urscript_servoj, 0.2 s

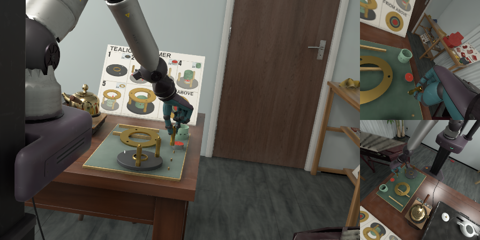R joints 2 55 -17 91 61 -3 -35, 641 -179 871, 4 -3 -100, 82 -56 5, 3, tips 15 33 124, 16 57 126, 6 45 63, -10 42 56, -22 41 51. Torso joints 738. Camera -585 -376 1271, 95 14 -28, 18 -98 11
servoj([0.0423, 0.9645, -0.2947, 1.5890, 1.0625, -0.0598, -0.6120])
rq_move(247)
set_thumb([0.015, 0.033, 0.124])
set_index([0.016, 0.057, 0.126])
set_middle([0.006, 0.045, 0.063])
set_ring([-0.010, 0.042, 0.056])
set_little([-0.022, 0.041, 0.051])
set_torso([0.738])

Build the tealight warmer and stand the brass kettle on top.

servoj([0.2774, 0.8687, 0.0330, 1.7155, 0.7946, -0.1890, -0.6650])
rq_move(255)
set_thumb([0.016, 0.045, 0.120])
set_index([0.018, 0.044, 0.121])
set_ring([-0.010, 0.043, 0.056])
set_little([-0.022, 0.042, 0.050])
